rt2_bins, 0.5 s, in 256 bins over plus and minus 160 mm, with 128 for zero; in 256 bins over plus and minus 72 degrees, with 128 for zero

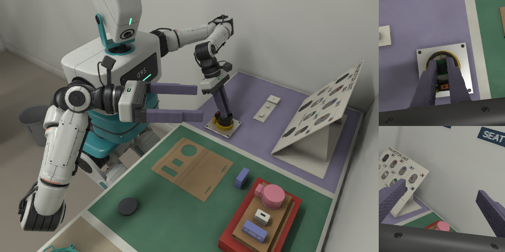R 444 -173 1166, 85 52 -7, 52 -83 19, 128. L 417 164 878, 43 -4 -90, -12 -99 -1, 18. Base. Camera 660 -604 1531, -35 65 -68, 88 48 1

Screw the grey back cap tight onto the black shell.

0 128 128 128 128 128 128 0 128 127 155 128 128 128 219 128 128 128
